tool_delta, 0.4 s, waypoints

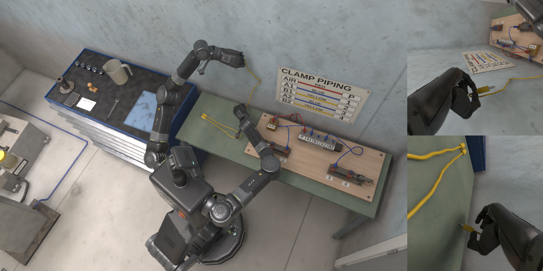R -10 1569 982, 37 71 60, -74 -17 66, 11, tips 18 28 106, 17 66 108, 7 44 74, -10 40 66, -21 39 60. L -2 1117 989, 51 64 57, -75 0 67, 0, tips 17 -39 106, 19 -52 109, 6 -45 62, -10 -43 56, -22 -42 50. Base. Camera 1594, -15 87 46, 99 16 0

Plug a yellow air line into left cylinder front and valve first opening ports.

R490500514502502499501t500500500i500501500m500500500r500500499l501500499 L500500500500500500500t502489494i502511492m500501501r500500500l501501501 B500500500
